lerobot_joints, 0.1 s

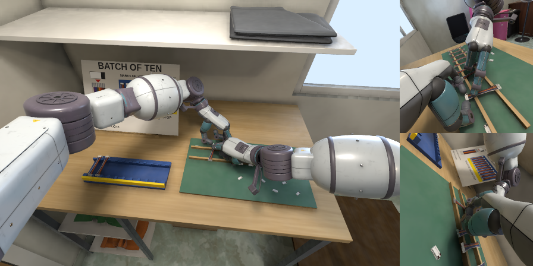R joints 96 55 -106 119 3 -38 54, 671 -129 19, 45 -7 -89, 61 75 25, 0, tips 44 96 117, 40 136 150, 7 50 80. L joints 99 15 -97 56 128 -71 -69, 733 -67 12, -30 2 -95, 23 97 -5, 10, tips 24 -36 133, 26 -79 135, 9 -54 87. Torso joints 468. Base. Head 0 46. Camera 199 0 630, 70 0 -71, 0 -100 0
{"right_j1.pos": 96.0, "right_j2.pos": 55.2, "right_j3.pos": -106.1, "right_j4.pos": 118.7, "right_j5.pos": 2.8, "right_j6.pos": -38.3, "right_j7.pos": 54.2, "right_grip.pos": 0, "right_thumb_x.pos": 44.0, "right_thumb_y.pos": 95.8, "right_thumb_z.pos": 117.1, "right_index_x.pos": 40.3, "right_index_y.pos": 136.0, "right_index_z.pos": 149.8, "right_middle_x.pos": 7.3, "right_middle_y.pos": 49.6, "right_middle_z.pos": 80.2, "left_j1.pos": 98.9, "left_j2.pos": 14.8, "left_j3.pos": -96.6, "left_j4.pos": 56.3, "left_j5.pos": 128.4, "left_j6.pos": -71.1, "left_j7.pos": -69.1, "left_grip.pos": 8, "left_thumb_x.pos": 24.4, "left_thumb_y.pos": -36.0, "left_thumb_z.pos": 133.0, "left_index_x.pos": 26.5, "left_index_y.pos": -78.6, "left_index_z.pos": 135.4, "left_middle_x.pos": 9.0, "left_middle_y.pos": -54.4, "left_middle_z.pos": 87.3, "t1.pos": 468.3, "forward.pos": 0.0, "left.pos": 0.0, "turn_left.pos": 0.0, "pan.pos": -0.1, "tilt.pos": 45.7}

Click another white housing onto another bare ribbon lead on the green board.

{"right_j1.pos": 99.0, "right_j2.pos": 52.8, "right_j3.pos": -108.9, "right_j4.pos": 117.5, "right_j5.pos": 8.9, "right_j6.pos": -40.9, "right_j7.pos": 50.1, "right_grip.pos": 0, "right_thumb_x.pos": 44.0, "right_thumb_y.pos": 96.0, "right_thumb_z.pos": 117.0, "right_index_x.pos": 45.9, "right_index_y.pos": 116.1, "right_index_z.pos": 154.8, "right_middle_x.pos": 7.3, "right_middle_y.pos": 49.6, "right_middle_z.pos": 80.1, "left_j1.pos": 98.9, "left_j2.pos": 14.6, "left_j3.pos": -96.6, "left_j4.pos": 55.6, "left_j5.pos": 128.5, "left_j6.pos": -71.4, "left_j7.pos": -69.3, "left_grip.pos": 8, "left_thumb_x.pos": 24.5, "left_thumb_y.pos": -36.9, "left_thumb_z.pos": 133.7, "left_index_x.pos": 26.8, "left_index_y.pos": -78.9, "left_index_z.pos": 135.3, "left_middle_x.pos": 9.0, "left_middle_y.pos": -54.5, "left_middle_z.pos": 91.6, "t1.pos": 467.4, "forward.pos": -0.1, "left.pos": 0.1, "turn_left.pos": 0.0, "pan.pos": 0.0, "tilt.pos": 45.7}
